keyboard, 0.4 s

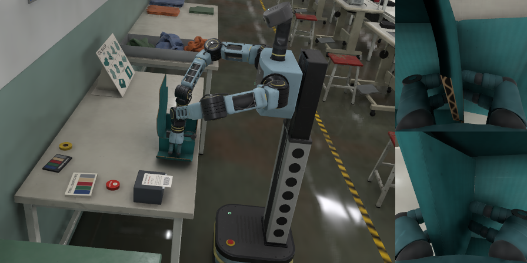R -3 1019 1869, 1 99 15, -7 15 -99, 22, tips 19 -20 107, 19 18 106, -19 19 106, -19 -19 107. L -20 1033 1623, -2 100 0, -8 0 -100, 0, tips 18 5 105, 19 -7 106, -19 -6 108, -19 6 108. Base. Camera 1807, 4 48 87, 100 -8 0

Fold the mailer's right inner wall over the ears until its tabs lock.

R> f8 w1 x16 index 0 -1 -2 middle 0 -1 -1
